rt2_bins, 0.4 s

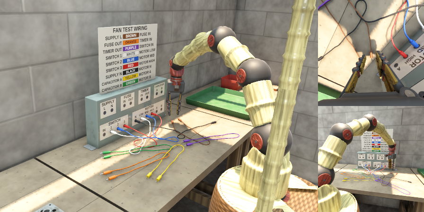R 663 -382 83, 4 -4 -100, 77 64 0, 34. Base. Camera -177 928 681, 55 -76 -35, -80 -60 4

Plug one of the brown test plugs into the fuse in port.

0 129 128 95 127 128 130 205 128 128 128
